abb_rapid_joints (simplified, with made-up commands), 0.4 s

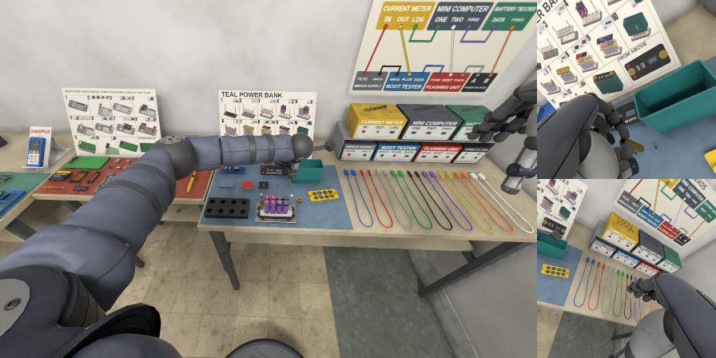R joints 113 53 -69 120 -93 102 -114, 445 -193 439, 0 0 -100, 100 0 0, 96, tips 15 -12 123, 21 106 124, 4 106 125, -13 107 122, -28 104 102. L joints 77 23 -91 76 42 -80 92, 672 143 96, 1 0 -100, -85 -53 -1, 1, tips 17 -34 106, 19 -56 108, 7 -44 66, -10 -42 59, -22 -41 53. Torso joints 759. Base. Camera 126 28 620, 66 24 -71, 34 -94 0
T_ROB_R: MoveAbsJ [112.9,52.7,-69.4,120.3,-92.7,102.3,-114.2], v10, fine, tool0;
T_ROB_R: g_MoveTo 96.0;
T_ROB_R: Set_thumb [14.9,-12.0,123.1];
T_ROB_R: Set_index [21.1,105.7,124.2];
T_ROB_R: Set_middle [3.9,106.2,125.3];
T_ROB_R: Set_ring [-12.6,106.7,121.6];
T_ROB_R: Set_little [-28.2,104.4,102.2];
T_ROB_L: MoveAbsJ [77.2,23.0,-90.5,75.6,42.0,-80.2,91.5], v10, fine, tool0;
T_ROB_L: g_MoveTo 0.7;
T_ROB_L: Set_thumb [17.4,-34.5,106.0];
T_ROB_L: Set_index [18.8,-55.9,108.1];
T_ROB_L: Set_middle [6.7,-44.4,66.0];
T_ROB_L: Set_ring [-10.3,-41.6,58.7];
T_ROB_L: Set_little [-21.5,-40.9,53.2];
Set_torso [759.5];
Set_base [0.0,0.0,0.0];

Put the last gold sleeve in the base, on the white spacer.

T_ROB_R: MoveAbsJ [112.8,52.7,-69.4,120.3,-92.8,102.3,-114.2], v10, fine, tool0;
T_ROB_L: MoveAbsJ [79.6,30.2,-88.9,98.6,43.6,-88.2,92.2], v300, fine, tool0;
T_ROB_L: g_MoveTo 0.0;
T_ROB_L: Set_thumb [18.6,-40.0,103.5];
T_ROB_L: Set_index [19.8,-50.3,105.6];
T_ROB_L: Set_middle [6.7,-44.4,63.6];
T_ROB_L: Set_ring [-10.2,-42.6,57.2];
T_ROB_L: Set_little [-21.6,-41.5,51.7];
Set_base [0.1,0.0,0.0];
